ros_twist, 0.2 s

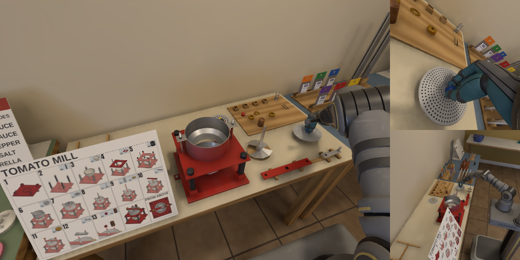R 539 -379 826, 0 0 -100, 87 -49 0, 6, tips 12 30 105, 18 51 107, 3 47 105. Base. Camera 107 242 1409, 71 -17 -68, -29 -95 -6

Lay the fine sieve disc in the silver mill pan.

twist: {linear: {x: -0.005, y: 0.158, z: 0.166}, angular: {x: 0.00, y: -0.01, z: 0.09}}
gripper: {position: 0.000}
thumb: {thumb_x: 0.000, thumb_y: 0.000, thumb_z: 0.000}
index: {index_x: 0.000, index_y: 0.000, index_z: 0.000}
middle: {middle_x: 0.000, middle_y: 0.000, middle_z: 0.000}
cmd_vel: {linear: {x: 0.000, y: 0.000}, angular: {z: 0.00}}
